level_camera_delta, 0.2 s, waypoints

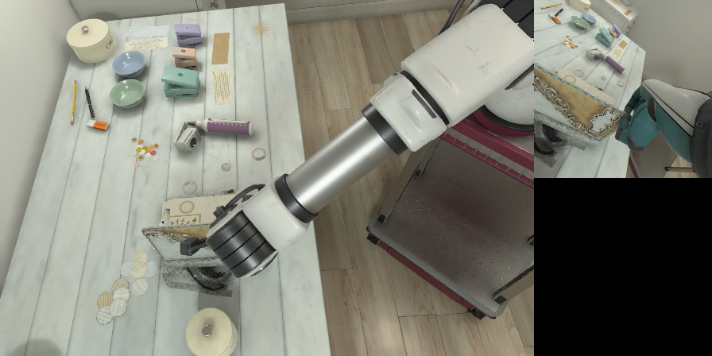R -72 642 271, 0 100 -4, 1 4 100, 0, tips 18 39 103, 19 57 103, 6 44 67, -10 40 59. Camera 1552, -6 86 50, 100 7 0

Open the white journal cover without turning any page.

R501516441514493501500t500502500i500497501m500500497r500501497
